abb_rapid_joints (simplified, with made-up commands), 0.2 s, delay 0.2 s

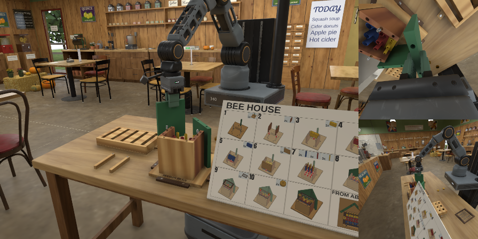R joints 3 31 102 0 47 24, 523 -23 220, 0 -1 -100, -44 -90 1, 14. Torso joints 578. Base. Camera 1210 562 468, -74 -59 -33, -62 78 -3
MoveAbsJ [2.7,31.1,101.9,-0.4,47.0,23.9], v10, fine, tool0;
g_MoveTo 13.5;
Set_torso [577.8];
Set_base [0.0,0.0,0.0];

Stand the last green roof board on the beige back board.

MoveAbsJ [-0.9,33.2,101.9,-0.2,44.8,32.4], v80, fine, tool0;
g_MoveTo 7.5;
